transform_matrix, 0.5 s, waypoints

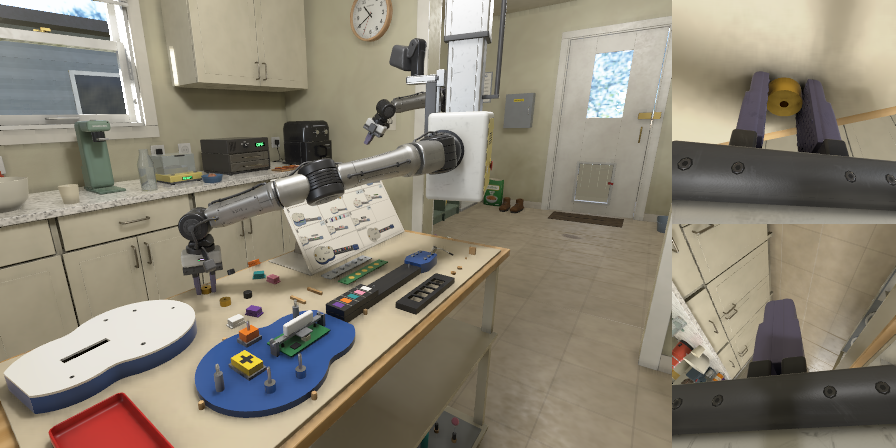R 481 -366 332, 52 0 -85, -85 0 -52, 0. L 539 695 25, 0 0 -100, 71 70 0, 26. Base. Camera -161 1347 436, 42 -87 -27, -90 -43 -3
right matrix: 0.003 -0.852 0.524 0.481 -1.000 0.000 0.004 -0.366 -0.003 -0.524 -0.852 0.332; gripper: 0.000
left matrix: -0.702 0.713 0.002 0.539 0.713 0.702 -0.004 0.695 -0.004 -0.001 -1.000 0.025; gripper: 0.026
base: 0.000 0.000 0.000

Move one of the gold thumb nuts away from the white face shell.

right matrix: 0.003 -0.852 0.524 0.481 -1.000 0.000 0.004 -0.366 -0.004 -0.524 -0.852 0.332
left matrix: -0.698 0.716 0.002 0.545 0.716 0.698 -0.002 0.674 -0.003 0.000 -1.000 0.065; gripper: 0.000
base: -0.001 0.000 0.000
